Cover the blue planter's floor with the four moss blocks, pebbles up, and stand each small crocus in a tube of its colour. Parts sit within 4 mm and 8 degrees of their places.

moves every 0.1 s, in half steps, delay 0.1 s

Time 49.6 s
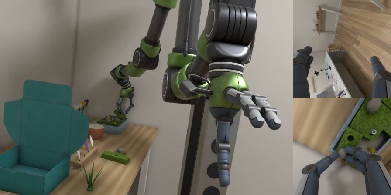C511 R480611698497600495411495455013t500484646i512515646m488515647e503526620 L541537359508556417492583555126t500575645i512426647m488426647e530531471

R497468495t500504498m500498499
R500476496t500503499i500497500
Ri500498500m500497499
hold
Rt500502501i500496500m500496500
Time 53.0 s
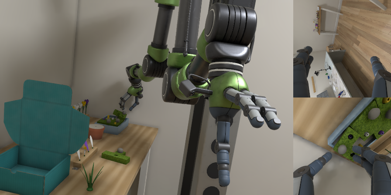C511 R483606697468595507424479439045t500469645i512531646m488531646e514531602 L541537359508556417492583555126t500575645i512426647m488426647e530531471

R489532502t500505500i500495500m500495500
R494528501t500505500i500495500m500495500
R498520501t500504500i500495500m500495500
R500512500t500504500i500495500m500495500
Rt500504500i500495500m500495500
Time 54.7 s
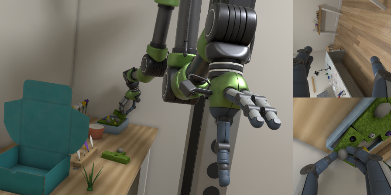C511 R481612697470595508423481439017t500482645i512517647m488516646e513531604 L541537359508556417492583555126t500575645i512426647m488426647e530531471

R498492501495506489500
R497490502494508483500
R497488502492512476500
R495486503490514473500
R494484501489514471500
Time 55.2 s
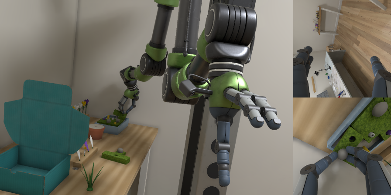C511 R481610697478597506419485443017t500482645i512517647m488516646e511530607 L541537359508556417492583555126t500575645i512426647m488426647e530531471

R494486501489514471500
R494488501490512476500
R497492502493510481500
R498494501
hold
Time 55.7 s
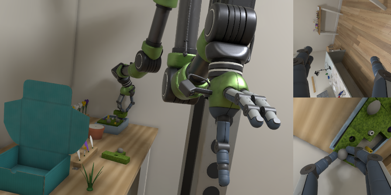C511 R480608698496600501413496451017t500482645i512517647m488516646e505528615 L541537359508556417492583555126t500575645i512426647m488426647e530531471

R500498500499502498500
hold
hold
hold
R502500499499498503500
R501500497
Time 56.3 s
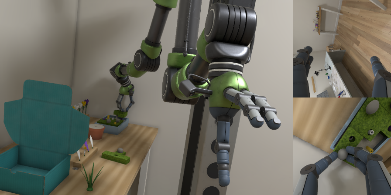C511 R480608698498600500412498453017t500482645i512517647m488516646e504527617 L541537359508556417492583555126t500575645i512426647m488426647e530531471

R501502497
R501504497501498502500
R502506499
R502508499
R502508499
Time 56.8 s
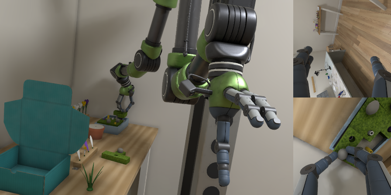C511 R480609697497600500412497452017t500482645i512517647m488516646e505528616 L541537359508556417492583555126t500575645i512426647m488426647e530531471

R501508502
R501506502
hold
hold
hold
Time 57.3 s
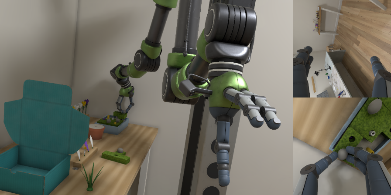C511 R480610698497600500413497452017t500482645i512517647m488516646e504527617 L541537359508556417492583555126t500575645i512426647m488426647e530531471

R502500499
R502504499499500503500
R502508499
R502512499
R502514499
R500514500
R500514500
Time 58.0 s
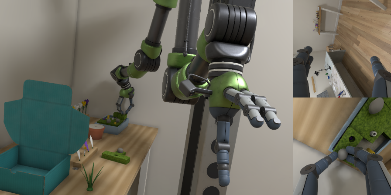C511 R480612698496600500413496452017t500482645i512517647m488516646e504527617 L541537359508556417492583555126t500575645i512426647m488426647e530531471

R500514500
R502514499
R502514499
R502514499
hold
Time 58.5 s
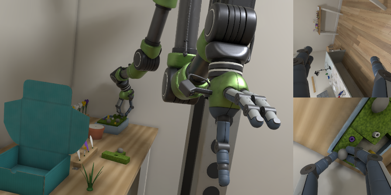C511 R480615697496600499413496452017t500482645i512517647m488516646e504527618 L541537359508556417492583555126t500575645i512426647m488426647e530531471

hold
hold
hold
R503496501t500502500
R502490499t500501500i500499500m500499500
R501472494t500499500i500501500m500501500
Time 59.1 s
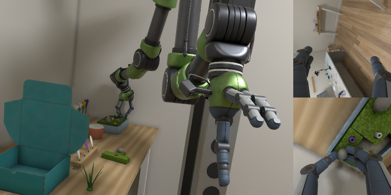C511 R480616698496600500413496452017t500482646i512517647m488516646e504527618 L541537359508556417492583555126t500575645i512426647m488426647e530531471

R500454481500496500500t500498500i500502500m500502500
R499448442501488497500t500496500i500504500m500504500
R499454397500480496500t500495500i500505500m500505500
R496468358500474496500t500488500i500512500m500513500
R496480340500470493500t500487500i500514500m500515500
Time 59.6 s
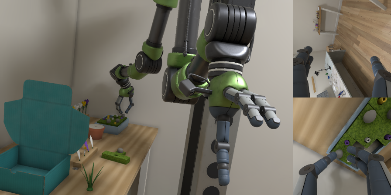C511 R479608688497600500416497446026t500477646i512521647m488520647e510531604 L541536360508556417492583555126t500575645i512426647m488426647e530531471

R495494331500468493500t500489500
R494502332499468491500
R494508332499468491500
R490512334501468490500
R489514332500470488500
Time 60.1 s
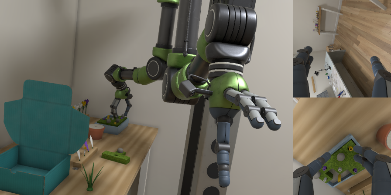C511 R477607658502600500428502431051t500465646i512534647m488534647e522532586 L541537359508556418492583555126t500575645i512426647m488426647e530531471

R487516333500470488500
R487518333499470487500
R490522334499470487500
R498522336499470491500
R513522336495468496500
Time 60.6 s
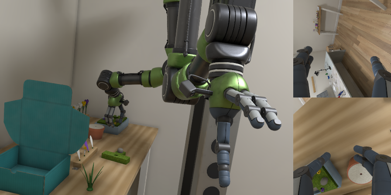C511 R474610625511599503444509417052t500465646i512534647m488534647e537530585 L541537359508556418492583556126t500575645i512426647m488426647e530531471

R532516341493466504500
R547512345489464512500
R557510353486464516500
R560510366486464518500
R551510393488470515500
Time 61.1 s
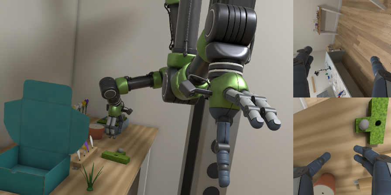C511 R479613593507600503465505406052t500465646i512534647m488534647e545527600 L541537359508556418492583556126t500575645i512426647m488426647e530531471

R539508419490478511500
R524506452
R512502474495494503500
hold
hold
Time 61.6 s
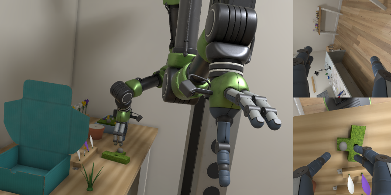C511 R486614577500600498479498402052t500465646i512534647m488534647e543526613 L541537359508556417492583555126t500575645i512426647m488426647e530531471

hold
hold
R501514502t500505500i500495500m500495500
R503528501500498500500
R503542501t500505500i500495500m500495500
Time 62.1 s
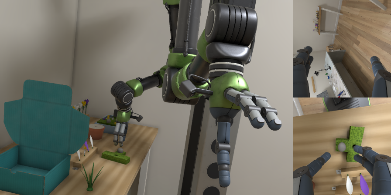C511 R486615577499600497480497402051t500466646i512533647m488533647e543526613 L541537359508556418492583555126t500575645i512426647m488426647e530531471

R503546501t500506500i500494500m500495500
R503542501500498500500t500506500i500494500m500495500
R503532501t500506500i500494500m500495500
R501520502t500506500i500494500m500495500
Rt500506500i500494500m500495500
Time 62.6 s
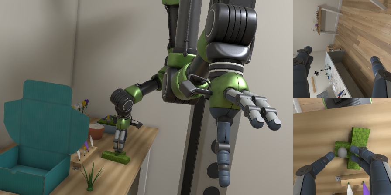C511 R487623576500600498481498402032t500475646i512524647m488525647e540527611 L541537359508556418492583556126t500575645i512426647m488426647e530531471

Rt500506500i500494500m500495500
Rt500506500i500494500m500495500
Rt500506500i500494500m500495500
Rt500506500i500494500m500495500
Rt500500499i500499499m500495500
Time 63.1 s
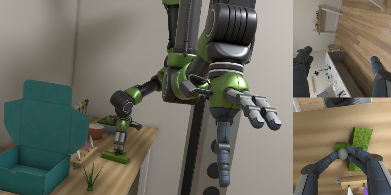C511 R487624577500600498481498402018t500483646i512517647m488518647e540527611 L541537359508556418492583555126t500575645i512426647m488426647e530531471

Rt500500499m500495500
Rt500505498i500495498m500498499
Rt500507498
Rm500500499
Ri500495499m500498499
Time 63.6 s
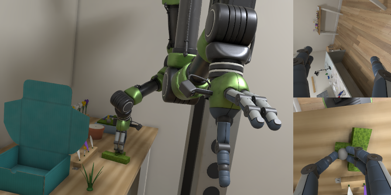C511 R487624576500600498481498402016t500483646i512516647m488516647e540527611 L541537359508556418492583556126t500575645i512426647m488426647e530531471

Rt500505499
hold
R501496502
R500474504500502500500
R494450513500504500500
R481430541502516496500
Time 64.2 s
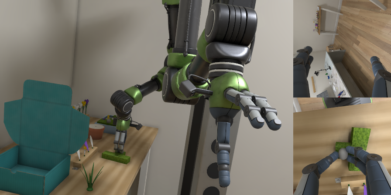C511 R487623577500600498481498402015t500484646i512516647m488517647e541527611 L541537359508556418492583555126t500575645i512426647m488426647e530531471

R463424573503530493500
R448430598505542490500
R439440614509548487500
R433450622511550488500
R434456629511552488500
